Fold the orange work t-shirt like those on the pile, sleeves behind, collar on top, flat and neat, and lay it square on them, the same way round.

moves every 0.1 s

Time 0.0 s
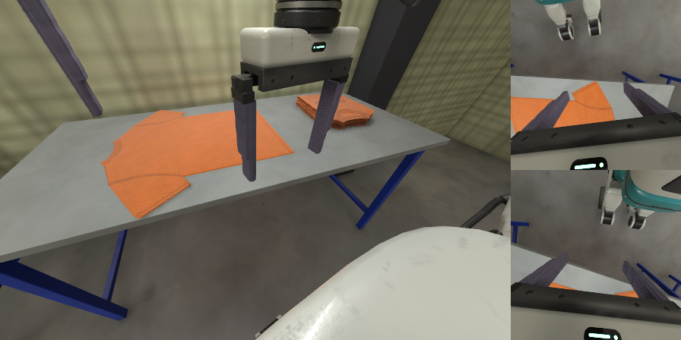C542 R511547304500600500414500449128e585488300 L427527298500600500414500449128e419477226 E469541

R500500500500500500460 L500500500500500500460
R501501504500502500460 L500502501500499500460
R502504509500506500460 L499506502500496500460
R504507516500510500460 L499511504500493500500e493506504
R506509523500514500460 L498515506500491500460e491507505
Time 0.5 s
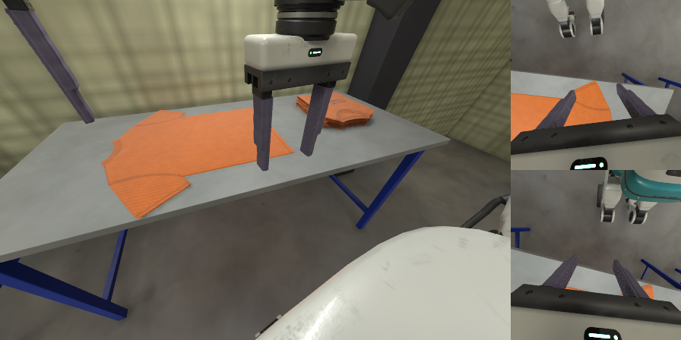C542 R512549309500600500409500459071e586489300 L426530300500600500418500443088e417478227 E469541

R507510526500516500464 L498517507500490500460
R507511527500517500500 L499518507500490500460
R506511527501517500500 L499518507500489500460
R506511527501516500500 L499517508500489500462e494508506
R507511526500516500500 L499517507500490500500e492509506
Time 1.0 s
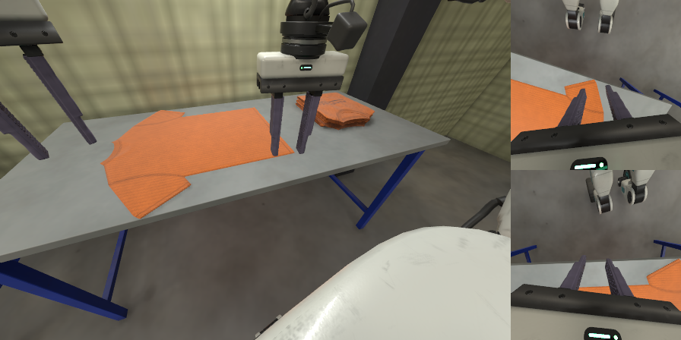C542 R516556324500600500401500490046e588492302 L426540304500600500431500427046e415481230 E469541

R507511526500517500500 L498517507500490500500e496506505
R507510526501517500500 L498517507500489500500e496506505
R506510527501516500500 L498517507501489500500e493509506
R506511527501516500500 L498518507501489500500e494509506
R507511527501516500500 L498517507500490500500
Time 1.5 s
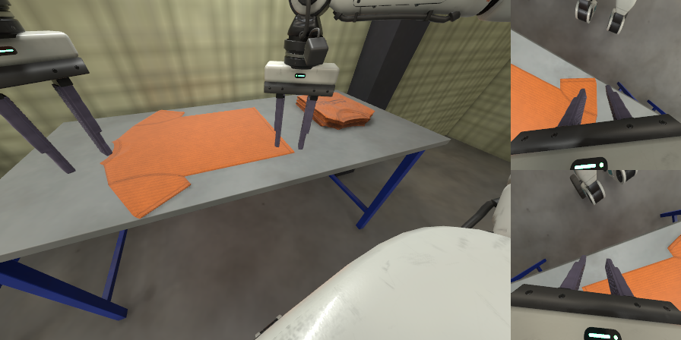C542 R520562339500600500402500522046e588495305 L424550308500600500448500415046e412485233 E469541

R507510526500516500500 L499517507500490500500
R507511526500517500500 L499517507500489500500e494510507
R506511526501517499500 L498518507500489500500e493511507
R506511527501516500500 L498518507500489500500
R506510527501516500500 L498517507500490500500
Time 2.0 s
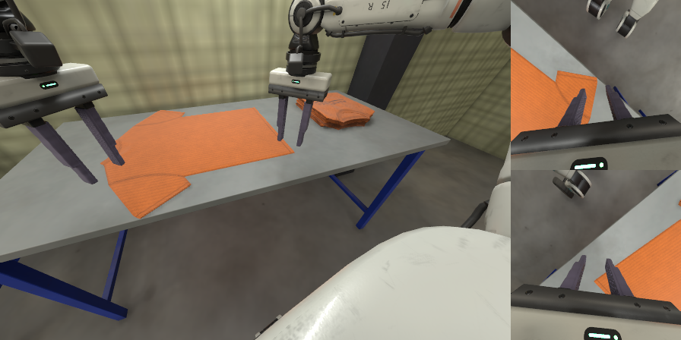C542 R524568353500600500414500552046e584497308 L424560311500600499467499406046e410490237 E469541

R507511527500516500500 L499517507501490500500
R506511526500516500500 L499517507501489500500
R506511526501517500500 L499517507500489500500e496511508
R507510527501517500500 L498517507500490500500e495513508
R506510527501516500500 L497518507500490500500
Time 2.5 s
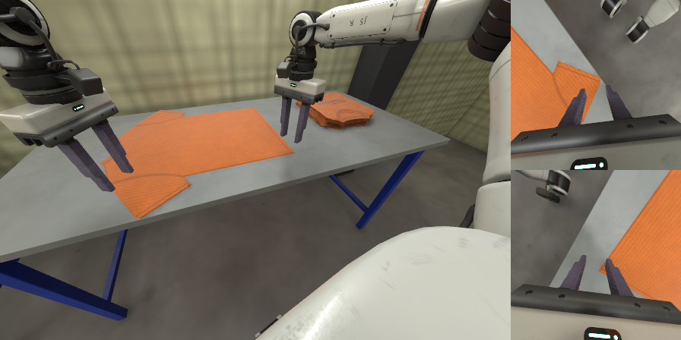C542 R528574368500600499435500576046e579499313 L423569315500600500486500401046e409495241 E469541

R506511526501516500500 L498517507500489500500
R507511526500516500500 L499517507500489500500
R507511527500516500500 L499517507501490500500
R506511527501517500500 L498518507501490500500e496512507
R505509523501515500500 L498515506500491500500e496513507
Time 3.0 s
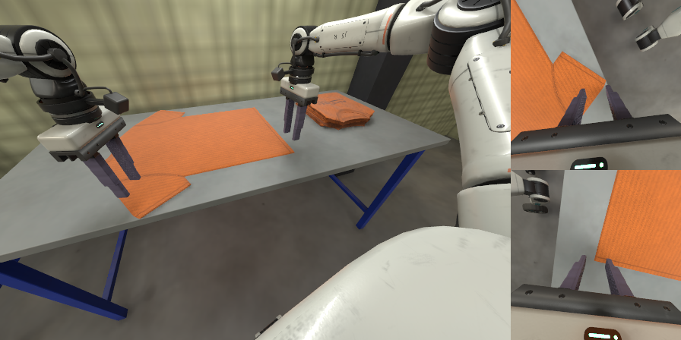C542 R532580383500600499462501593046e571504318 L422579319500600500507500400046e409500245 E469541

R504507518501510500500 L499511505500493500500
R503504510501506500500 L501506503500496500500
R501501504 L500503501
R500500501
hold
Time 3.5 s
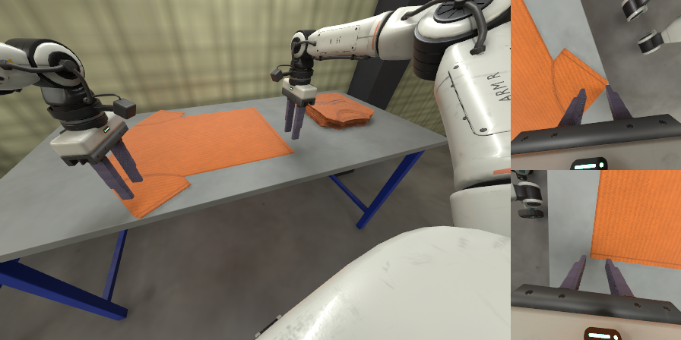C542 R533581386500600500469500595046e567506320 L422581320500600500512500401046e409503247 E469541

hold
R500502501 L500502500
R500506502 L500506501
R500512503 L500511502
R500516504 L500515502
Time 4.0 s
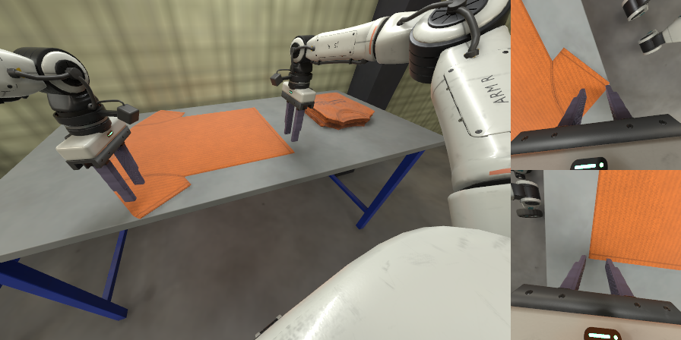C542 R533585387500600500469500595046e567507321 L422585321500600500512500401046e409504248 E469541

R500518504 L500518502
R499518504 L499519502
R500518504 L499518502501501500500
R500518505 L500518503
R500516504 L500515502
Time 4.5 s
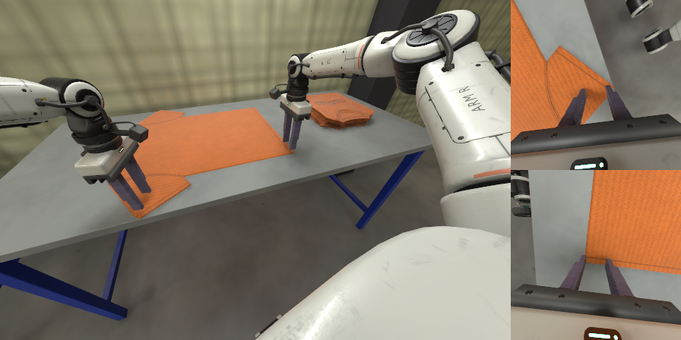C542 R533595390500600500469500595046e565512324 L422595322500600500511500401046e408509250 E469541

R500512504 L500512502
R500507502 L500507501
hold
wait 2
L500500500
R500502500 L500501500
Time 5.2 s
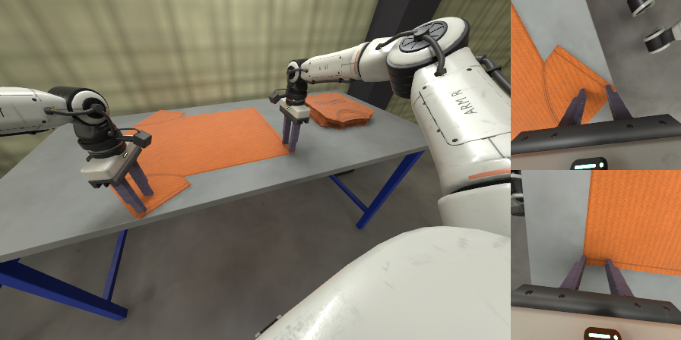C542 R533597390500600500469500595046e564514324 L422597322500600500511500401046e408511251 E469541

R500504500 L500502500
R500504500 L500502500
R500504500 L500502500
R500504500 L500502500
R500504500
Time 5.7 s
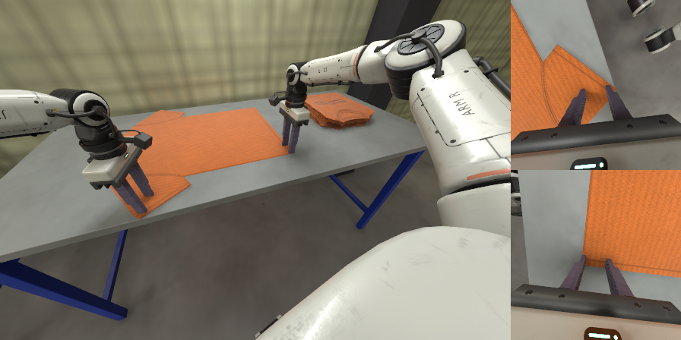C542 R533599390500600500469500595046e564514325 L422598322500600501511501401046e408511251 E469541

R500504500 L500501500
R501505500 L500502500
L500503500
hold
L500502501
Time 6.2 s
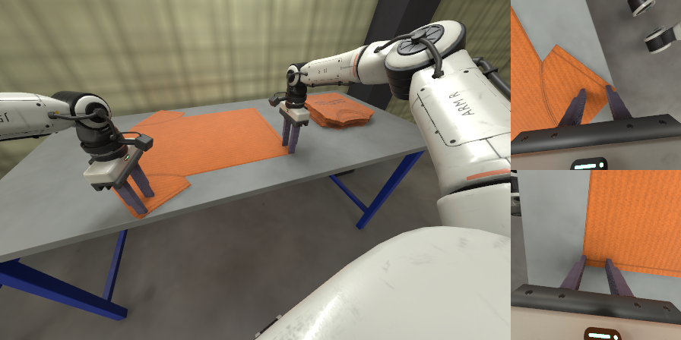C542 R533600391500600501469499595046e564515325 L422599322500600501511501401046e408512251 E469541

hold
hold
L500501500
hold
R500504500 L500502501
L500503501
L500503500
hold
R500505500
hold
L500504501
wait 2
R500504500499500500497 L500504500500500500497
hold
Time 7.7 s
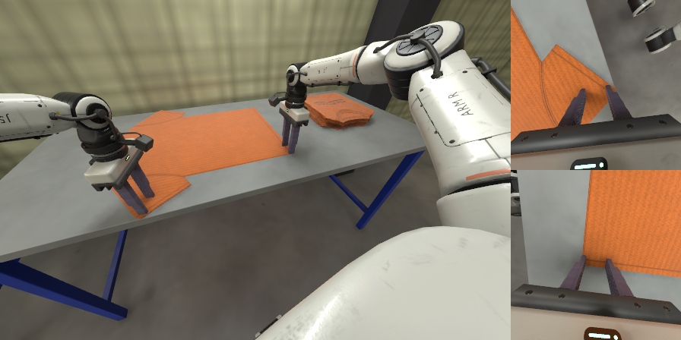C542 R532600391500600500469500595046e564515325 L422600322500600501511500401046e407512251 E469541

R500505500 L500503500
R501505500499500500497 L500503500500501500496
hold
R501505499499500500497 L500503501500500500497
hold
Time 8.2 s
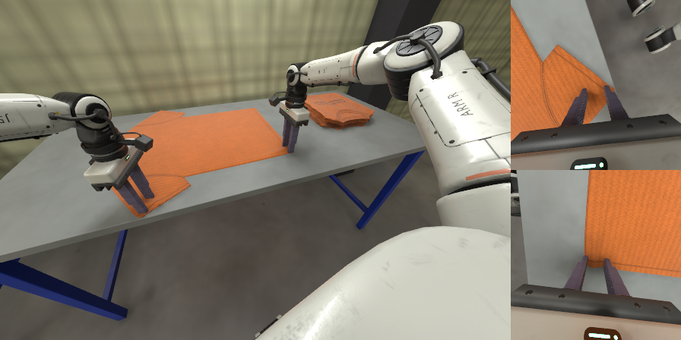C542 R532600391500600501469499595037e564515325 L422599322500600501510500401039e407512251 E469541

R501505499499500499497 L500504501500500500497
hold
R501505499499500500497 L500504500500500500497
hold
R501505499499500500497 L500504500500500500497
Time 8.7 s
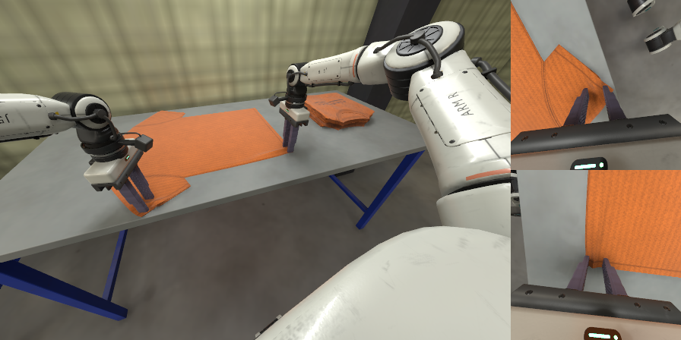C542 R532600391500600501469499595029e564515325 L422600322500600501510501401031e407512251 E469541

hold
R501505499499500499497 L500503500500500500497
hold
R501505499499500500497 L500504501499500501497
hold
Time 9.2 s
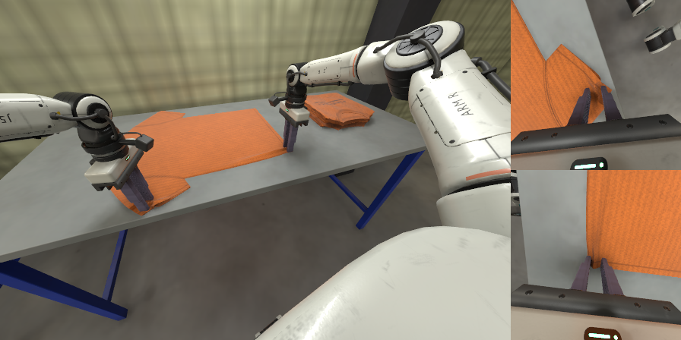C542 R532600391500600501469499595024e564515325 L422600322500600500511500401025e408512251 E469541

R501505499499500500497 L500504500500500500497
hold
R501504499499500500497 L500504500500500500497
hold
R501505500499500499497 L500504500500500500497
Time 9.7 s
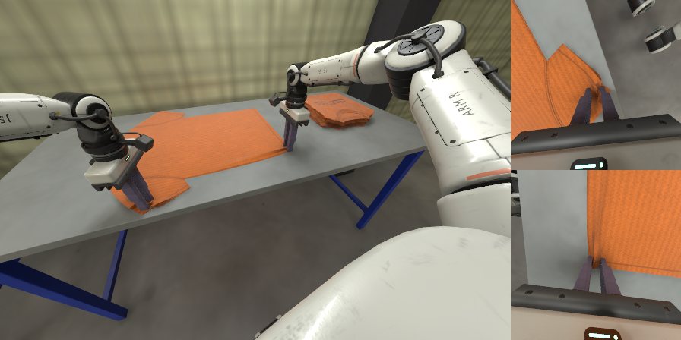C542 R532600391500600501469499595015e564515325 L422600322500600501511501401017e407512251 E469541

hold
R501505499499500500497 L499503500500500500497
L500504500
R501505499499500500497 L500504501499500500497
hold
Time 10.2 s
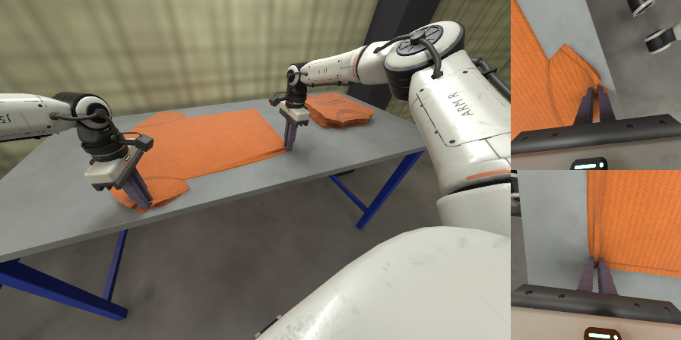C542 R532600391500600501469499595010e564515325 L422600323500600500511500401012e407512251 E469541

R501505500499500499497 L500504500500500500497
hold
R500505499500500500497 L499504500500500500497
hold
R501505499499500500500
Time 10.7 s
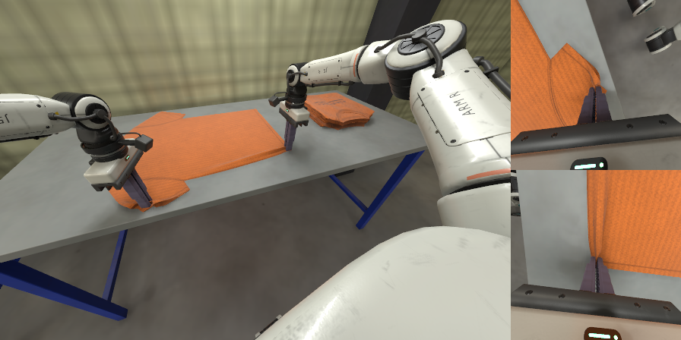C542 R532600391500600501469499595004e564514325 L422600323500600501511501401003e407512251 E469541

hold
hold
R501505500499500500508
hold
hold
hold
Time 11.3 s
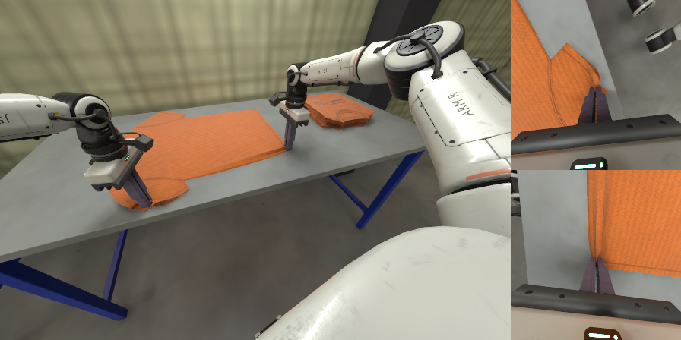C542 R532600391500600501469499595004e564515325 L422600323500600501511501401003e407512251 E469541

hold
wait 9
R501502498499500499505 L500500498499500501497
R502499496 L501496496
R503495493 L502492494
R504492490 L502489491499500500505
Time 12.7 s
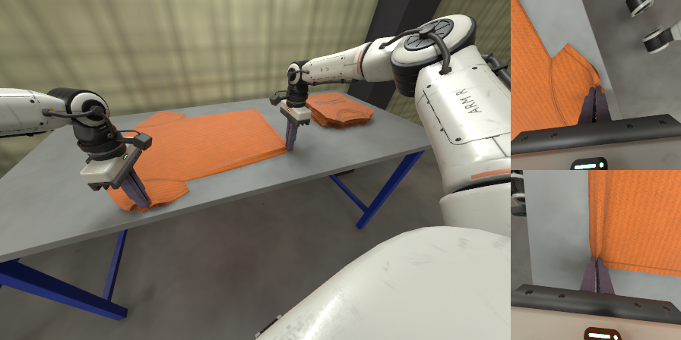C542 R533598388500600500469500595004e566513324 L422597320500600500511500401003e407510250 E469541

R504494489 L503492489
R504498488 L504496489
R504499487 L504498488
R504499486 L504498486
R505499485 L505499485
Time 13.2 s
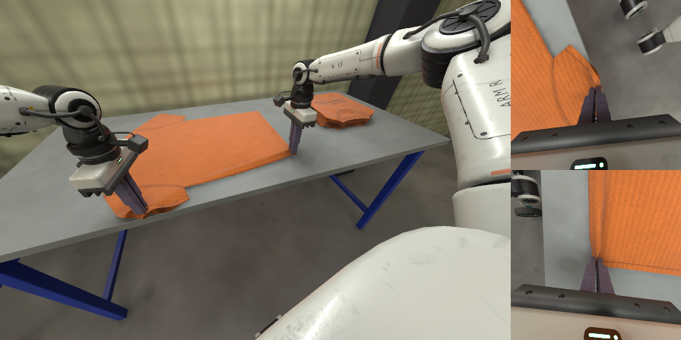C542 R535597382500600500469500595004e573509320 L424595314499600499511499401003e404506245 E469541

R506500485 L505499485
R506500484 L506500484
R505499484 L506500483
R505499484 L505499483
R505500483 L505499483e498490490
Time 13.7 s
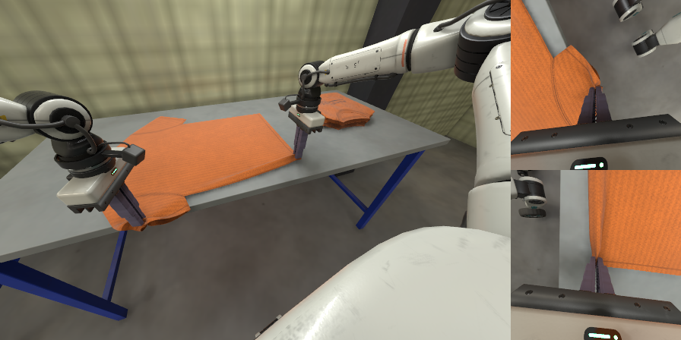C542 R538596372500600500469500595004e580506316 L427595304500600500511500401003e401502240 E469541

R506500483 L506499483
R506500484 L506499484
R506500484 L505500484
R506500485 L505500484
R505500485 L505499485
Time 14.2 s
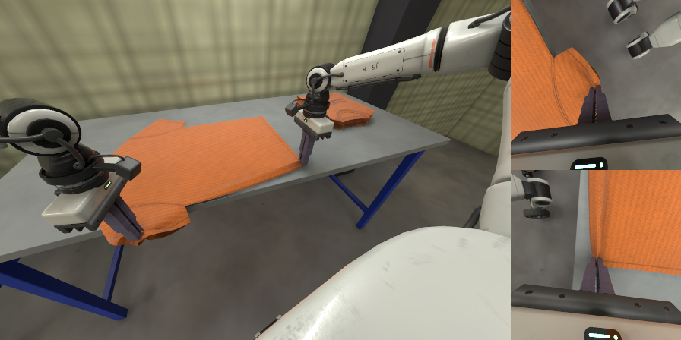C542 R541596363500600500469500595004e588504311 L430594295500600499511500401003e400497234 E469541

R505500485 L505499485
R505500484 L505499484
R506500484 L505499484
R506500485 L505499485
R505500485 L505500485
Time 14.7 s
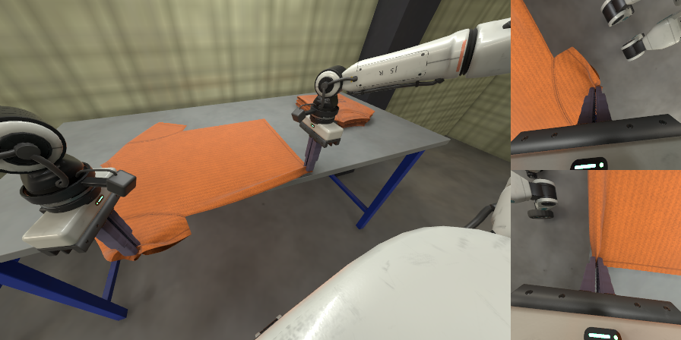C542 R544596355500600500469500595004e595504306 L433594287500600499511499401003e398494229 E469541

R505500485 L505500485e500493491
R505499485 L505499485
R506500485 L505499485
R505500485 L505499485
R505500485500501499500e512506493 L505499484
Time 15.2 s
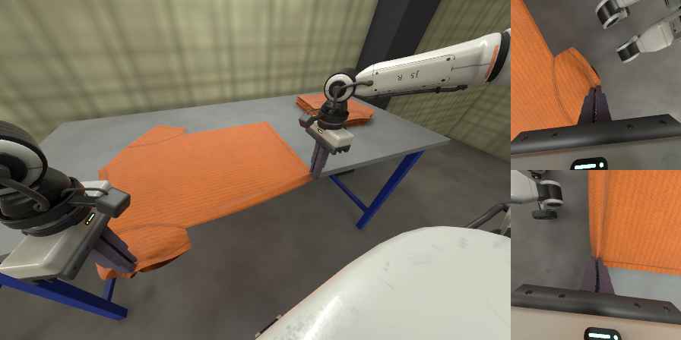C542 R547596346500600500469500595004e601506302 L436593278500600499511499401003e398491225 E469541

R506500485e512507493 L505499485
R505500488e509504493 L504500488
R503500492 L503500491
R501500495499500500500
hold
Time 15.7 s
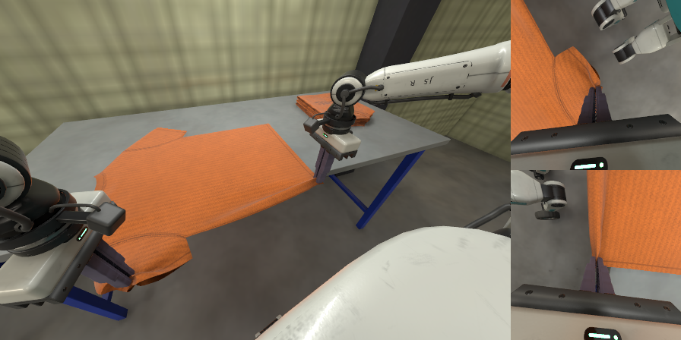C542 R548596341501600499470501595004e606508299 L437593274500600499511499401003e397490222 E469541

R500500500 L500500500
L500500500500501500500
hold
hold
R500499500 L500495501500499500500
